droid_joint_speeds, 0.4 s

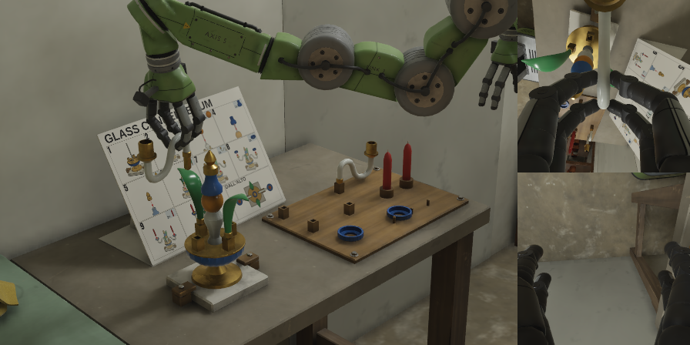R joints 37 -20 68 67 66 -155 -57, 389 -423 976, 0 0 -100, 6 100 0, 126, tips 18 -74 147, 18 74 147, -18 74 147, -18 -74 147. L joints 41 32 60 19 77 -156 -137, 510 520 1104, 4 -16 -99, 97 23 0, 7, tips 19 11 146, 18 -12 146, -18 -11 146, -18 11 146. Torso joints 787. Base. Camera -709 1431 1692, 68 -62 -40, -68 -73 -3

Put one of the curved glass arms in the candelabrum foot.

[0.00, -0.04, 0.12, -0.08, -0.01, 0.01, -0.01, 0.00, 0.000, 0.000, 0.000, 0.000, 0.000, 0.000, 0.000, 0.000, 0.000, 0.000, 0.000, 0.000, 0.12, -0.23, -0.42, 0.51, -0.25, 0.19, -0.83, 1.00, 0.000, 0.000, 0.000, 0.000, 0.000, 0.000, 0.000, 0.000, 0.000, 0.000, 0.000, 0.000, -0.013, 0.000, 0.000, 0.000]
